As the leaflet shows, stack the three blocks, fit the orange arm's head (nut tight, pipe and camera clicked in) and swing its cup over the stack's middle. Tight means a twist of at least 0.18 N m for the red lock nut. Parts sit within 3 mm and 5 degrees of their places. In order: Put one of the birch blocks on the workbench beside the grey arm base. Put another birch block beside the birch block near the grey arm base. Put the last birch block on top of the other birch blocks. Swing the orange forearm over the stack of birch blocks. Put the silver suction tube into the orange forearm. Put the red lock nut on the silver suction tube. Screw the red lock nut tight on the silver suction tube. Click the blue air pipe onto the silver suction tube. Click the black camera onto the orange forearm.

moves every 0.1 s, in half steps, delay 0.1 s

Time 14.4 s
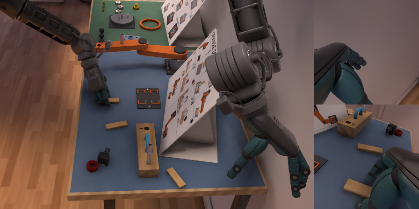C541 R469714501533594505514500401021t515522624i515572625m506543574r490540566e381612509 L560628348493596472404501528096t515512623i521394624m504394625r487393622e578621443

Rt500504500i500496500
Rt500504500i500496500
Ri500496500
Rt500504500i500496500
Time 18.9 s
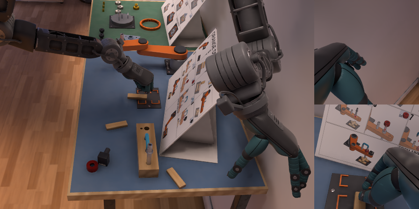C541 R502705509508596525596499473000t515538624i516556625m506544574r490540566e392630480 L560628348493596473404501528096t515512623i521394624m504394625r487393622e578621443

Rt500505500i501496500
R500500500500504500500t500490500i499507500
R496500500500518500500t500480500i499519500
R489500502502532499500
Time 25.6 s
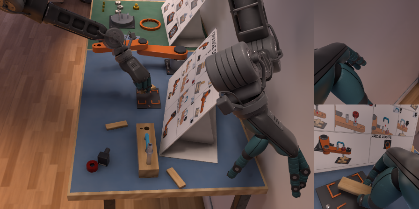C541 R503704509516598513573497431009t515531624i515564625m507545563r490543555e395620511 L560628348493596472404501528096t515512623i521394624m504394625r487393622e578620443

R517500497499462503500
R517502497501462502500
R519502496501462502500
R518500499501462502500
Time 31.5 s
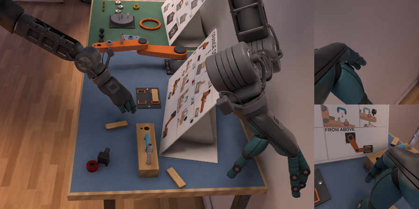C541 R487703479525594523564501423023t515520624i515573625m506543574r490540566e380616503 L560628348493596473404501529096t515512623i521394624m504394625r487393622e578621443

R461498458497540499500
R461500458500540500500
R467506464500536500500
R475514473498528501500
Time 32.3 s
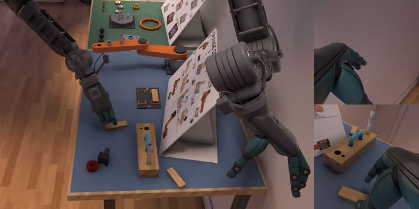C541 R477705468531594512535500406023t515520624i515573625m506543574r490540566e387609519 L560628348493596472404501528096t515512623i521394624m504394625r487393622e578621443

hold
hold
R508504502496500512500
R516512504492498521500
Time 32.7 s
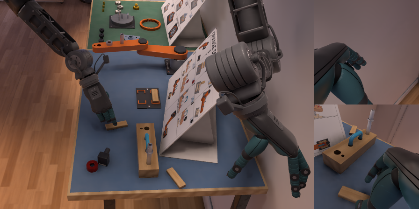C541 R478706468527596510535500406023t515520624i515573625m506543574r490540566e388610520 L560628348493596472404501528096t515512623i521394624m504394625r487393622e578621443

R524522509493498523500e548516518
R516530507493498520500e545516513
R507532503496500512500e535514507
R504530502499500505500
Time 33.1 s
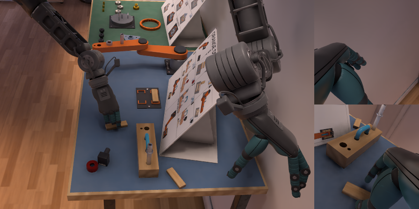C541 R480712469516599507535501407023t515520624i515573625m506543574r490540566e397613523 L561628348493596473404501528096t515512623i521394624m504394625r487393622e578621443

R500518500
hold
hold
hold
R500500500t500504500i500495500
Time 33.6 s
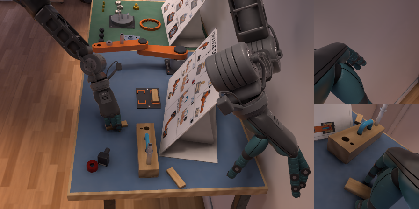C541 R480713469515599507536501407023t515520624i515573625m506543574r490540566e398614523 L560628348493596472404501528096t515512623i521394624m504394625r487393622e578621443

hold
Ri500495500
Rt500503500i500494500
Rt500503500
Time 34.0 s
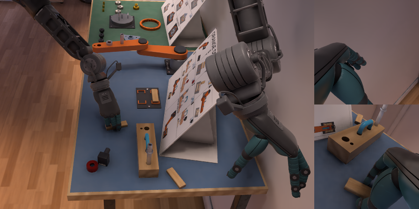C541 R480713469515599507536501407015t515525624i515566626m506543574r490540566e398614523 L560628348493596472404501528096t515512623i521394624m504394625r487393622e578621443

Rt500503500i500494500
Rt500504500i500494500
Rt500504500i500494500
Rt500503499i500495498
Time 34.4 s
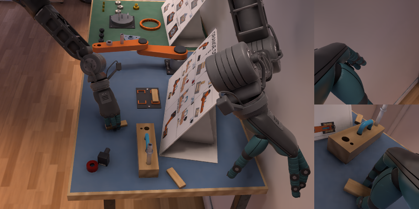C541 R480713469515599507536501407011t515527625i515563626m506543574r490540566e398614523 L560628348493596472404501528096t515512623i521394624m504394625r487393622e578621443

Rt501510497i502489496m500500498r500500498
Rt501518495i503483493m500500497r500500497
Rt502519495i503483494m500500497r500500497
Rt502520495i503483494m500500497r500500497
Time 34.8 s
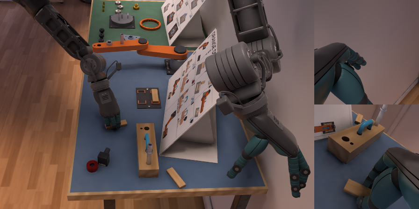C541 R480713469515599507536501407010t515527624i516561625m506544571r490540562e398614523 L560628348493596473404501528096t515512623i521394624m504394625r487393622e578621443

Rt502519494m500500497r500500497
Rm500500497r500500497
Rm500500497r500500497
hold
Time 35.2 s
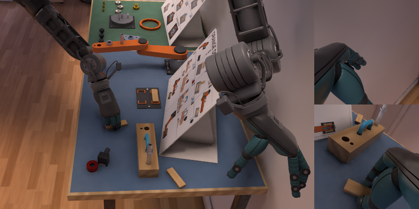C541 R480713469515599507536501407009t515528624i516561626m506544568r490540559e398614523 L560628348493596473404501528096t515512623i521394624m504394625r487393622e578621443

R500496500t502518495i502482493m500500497r500501498
R501472502500498500500
R503448505500494500500m500500497r500501499
R510454520498482501500
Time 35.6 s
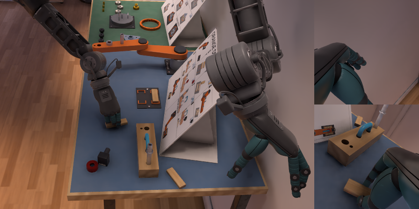C541 R480708470515599507537501407010t515528624i515561625m506544564r490541557e396612523 L561628348493596473404501528096t515512623i521394624m504394625r487393622e578621443

R518474534497470502500m500501498r499501499
R522492541497462502500
R523496542498462501500
R520498542498462501500
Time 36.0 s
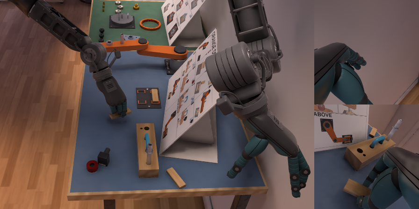C541 R484705477512599508558500418010t515528624i515561625m506545563r489542556e390612519 L560628348493596473404501528096t515512623i521394624m504394625r487393622e578621443

R521498543497462499500
R521500543497460499500
R521502543498460501500
R523500542497462502500
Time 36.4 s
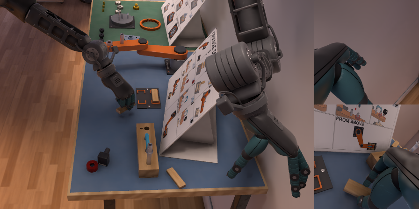C541 R488705486509599509578499437010t515528624i515561625m506545562r489542556e386616511 L560628348493596473404501528096t515512623i521394624m504394625r487393622e578621443

R523500542497462502500
R521498543498462501500
R520500542498460501500
R521500543498460501500
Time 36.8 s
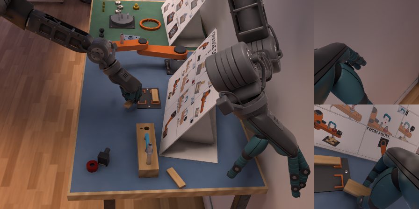C541 R493705495505599509592499461010t515528624i515561625m506545562r489542556e386620502 L560628348493596472404501528096t515512623i521394624m504394625r487393622e578621443

R524500544498462501500
R524500544498462501500
R521502543498462501500
R520506542498462501500
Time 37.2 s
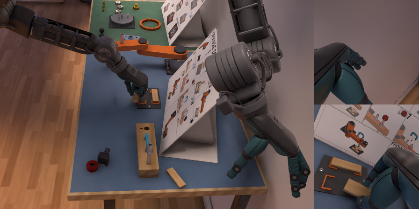C541 R497705503502600508599500487010t515528624i515561625m506545562r489542556e389625494 L560628348493596472404501528096t515512623i521394624m504394625r487393622e578621443

R519510540498464501500
R517514532498470501500
R512518523499478503500
hold
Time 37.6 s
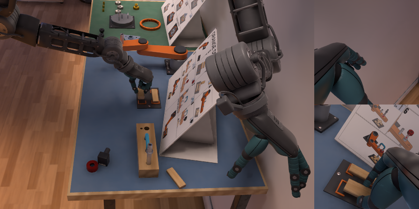C541 R500708510499600507600501508010t515528624i515561625m506545562r489542556e394629487 L560628348493596472404501528096t515512623i521394624m504394625r487393622e578621443

R502504503
R500500500502500499500
hold
hold
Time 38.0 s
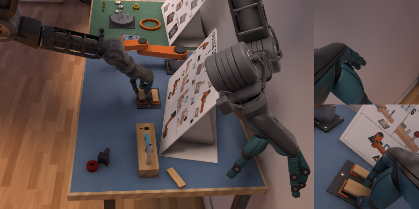C541 R501709510499600507599501510010t515528624i515561625m506545562r489542556e395630487 L560628348493596472404501528096t515512623i521394624m504394625r487393622e578621443

R502508499
R502514499500502500500e507504496
R503516498
R502512499
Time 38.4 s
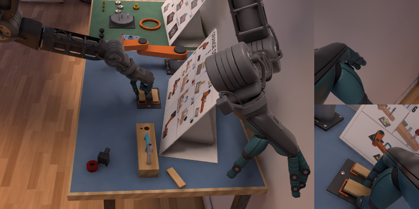C541 R501711510499600507600501509010t515528624i515561625m506545562r489542556e396630486 L560628348493596473404501528096t515512623i521394624m504394625r487393622e578621443

hold
R499504503
R500502504501500502500
R499502505
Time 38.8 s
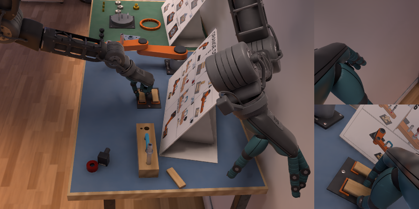C541 R501712511498600508600501509010t515528624i515561625m506545562r489542556e396631486 L560628348493596473404501528096t515512623i521394624m504394625r487393622e578621443

R499502503505500501500
R499504498510500501500
R501506497514500501500
R501506497514500501500
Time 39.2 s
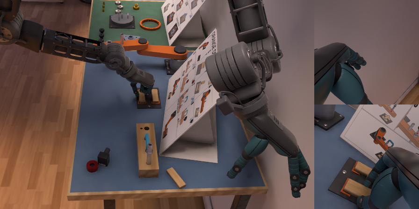C541 R501713511497599515600501509010t515528624i515561625m506545562r489542556e397631483 L560628348493596472404501528096t515512623i521394624m504394625r487393622e578621443

hold
hold
Rt503519494i503483494r500501500
hold
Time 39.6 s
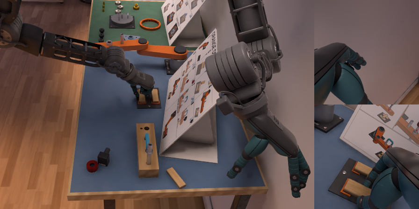C541 R501713510497598517600501509010t515528624i515561625m506545562r489543556e397632481 L560628348493596472404501528096t515512623i521394624m504394625r487393622e578621443

Rt502515496i502487496
Rt500505499i500496499
Rt500499500i500501500r500499500
R500502500t500496500i500503500
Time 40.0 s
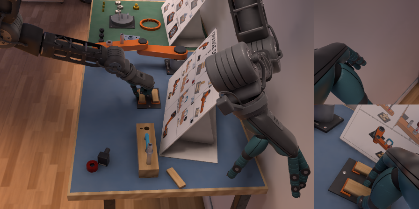C541 R501713511497598517600501509012t515527624i515562626m506545562r489543556e397632481 L560628348493596472404501528096t515512623i521394624m504394625r487393622e578621443

Rt500495500i500504500
Rt500493500i500509499m500499505r500499504
R500500500t500498500i499510499r501498506
Rm500499509r501498506
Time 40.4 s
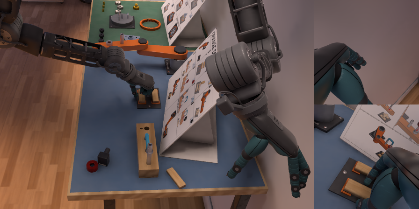C541 R501713511497598517600501509022t515521624i515571625m506544566r490541560e397632481 L560628348493596473404501528096t515512623i521394624m504394625r487393622e578621443

Ri500501500m500500506r500499505
Ri500498501m500500505r500500504
R500496496
R498472480500498500500
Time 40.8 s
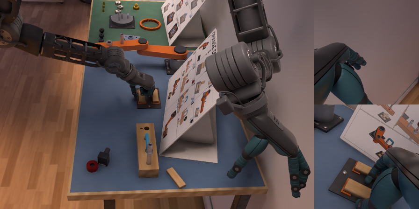C541 R501712510497598517600501509021t515522624i515572626m506543573r490540566e397632481 L560628348493596473404501528096t515512623i521394624m504394625r487393622e578621443

R494450459497494499500
R491446431493490497500m500500501
R488458409491488496500
R489466399490486494500
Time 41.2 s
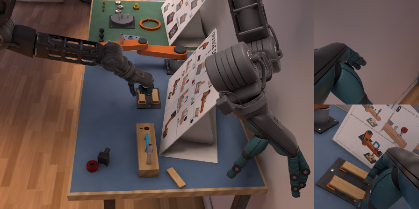C541 R499703495498599512599500516020t515522624i515572626m506543574r490540566e392630471 L560628348493596472404501528096t515512623i521394624m504394625r487393622e578621443

R491468398491484493500
R497468397492484495500
R506466396491486496500
R514466398491486496500
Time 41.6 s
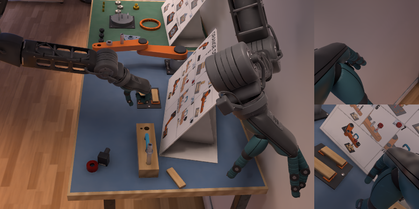C541 R498697476501600507597498525020t515522624i515572626m506543574r490540566e390626454 L560628348493596472404501528096t515512623i521394624m504394625r487393622e578621443

R519468400491486496500
R527468400489486497500
R533468403489486497500
R540468406491486496500
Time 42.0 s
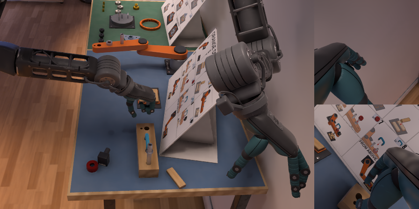C541 R503690456503600500594498535020t515522624i515572626m506543574r490540566e394623439 L560628348493596472404501528096t515512623i521394624m504394625r487393622e578621443

R547468407491486496500
R553470410491486496500
R558470414490486499500
R562472416490488499500
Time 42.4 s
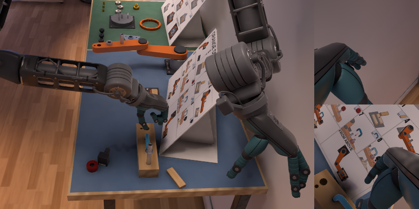C541 R514684437505600494590498544020t515522624i515572626m506543574r490540566e403619426 L560628348493596472404501528096t515512623i521394624m504394625r487393622e578621443

R565474417490488499500e566476447
R566484419492488498500
R565498422492488498500
R552536439492490498500
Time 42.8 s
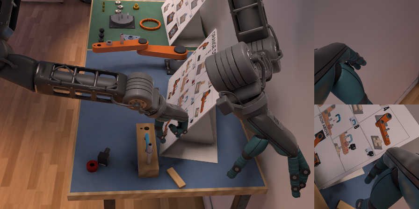C541 R527680420507599488585500552020t515522624i515572626m506543574r490540566e418614416 L560628348493596472404501528096t515512623i521394624m504394625r487393622e578621443

R536572460495494499500
R516598481
R506600494
R500586500497500499500
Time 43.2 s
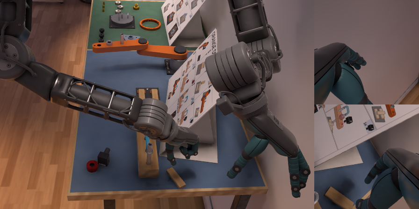C541 R532698414508599487584501554020t515522624i515572626m506543574r490540566e428618419 L560628348493596473404501528096t515512623i521394624m504394625r487393622e578621443

R498562501
R498534501
hold
hold
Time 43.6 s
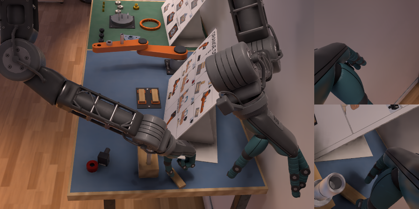C541 R532706414508599485584501555020t515522624i515572626m506543574r490540566e430621422 L560628348493596472404501528096t515512623i521394624m504394625r487393622e578621443

hold
R492518502500502500500
R489534504502504499500
R490540506
R497532502
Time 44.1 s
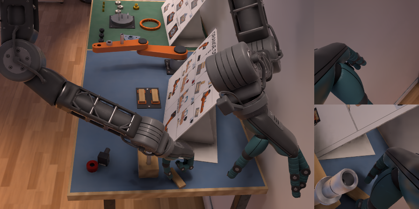C541 R530710415508599486585500553020t515522624i515572626m506543574r490540566e431622425 L560628348493596473404501528096t515512623i521394624m504394625r487393622e578621443

R500520500
hold
hold
hold
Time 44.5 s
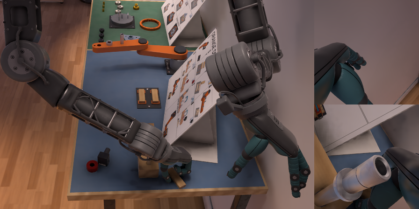C541 R530714415508599486585500553020t515522624i515572626m506543574r490540566e432623426 L560628348493596472404501528096t515512623i521394624m504394625r487393622e578621443

Rt500504500i500494500
hold
Rt500504500i500494500
Rt500504500i501494500
Ri501494500
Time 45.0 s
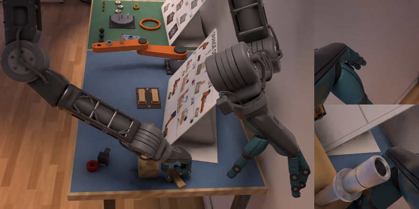C541 R530714415508599486585500553012t515527624i515564626m506543574r490540566e432623426 L560628348493596472404501528096t515512623i521394624m504394625r487393622e578621443

Rt500504500i501493500
Rt500505499i500493498m500500499
Rt501513496i502487495m500500497r500500497
Rt502519494i503482493
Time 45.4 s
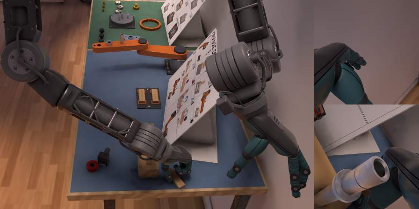C541 R530714415509599486585500553010t515527625i515562626m506543574r490540566e432623426 L560628348493596473404501528096t515512623i521394624m504394625r487393622e578621443

Rm500500497r500500497
Rt502519494i503482493m500500497r500500497
R500482500m500500497
R500452500m500500497r500500497
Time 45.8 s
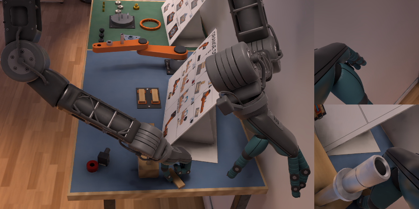C541 R530714415508599486585500553009t515528624i516561625m506543570r490540561e431623425 L560628348493596473404501528096t515512623i521394624m504394625r487393622e578621443

R502420499e468474466
R500400500m500500497r500501497
R500390500
R498388504501498502500m500500497r500501498
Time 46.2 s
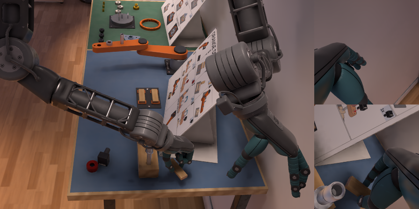C541 R530697415509599486585500553009t515528624i516561625m507544566r490541558e424617419 L560628348493596472404501529096t515512623i521394624m504394625r487393622e578621443

R486404520501492502500
R465430547501484502500
R444468571501476502500m500501499r500501499
R435500583501472502500
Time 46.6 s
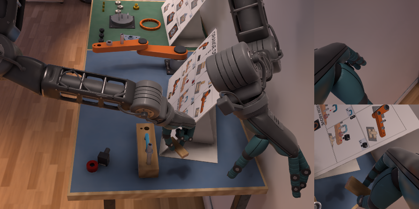C541 R524679423509599487579501561009t515528624i516561625m507544564r490542556e415613415 L560628348493596472404501529096t515512623i521394624m504394625r487393622e578621443

R436524585503470501500
R438532588503468501500
R441532591501468502500
R447532595501466502500
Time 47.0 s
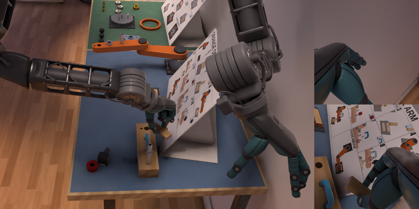C541 R513683439511599489566501575009t515528624i516561625m507544563r490543556e407614419 L560628348493596473404501529096t515512623i521394624m504394625r487393622e578621443

R454534598501466502500e493508511
R462534600501466502500
R470534602501466502500
R475534603503466501500
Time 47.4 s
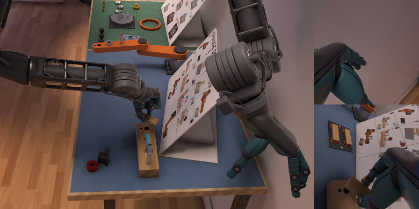C541 R504690459512599492547501589009t515528624i516561625m507544563r490543556e407617422 L560628348493596473404501528096t515512623i521394624m504394625r487393622e578621443

R484534605502466499500
R492534607500464500500
R501534607499464498500
R509534604499466498500
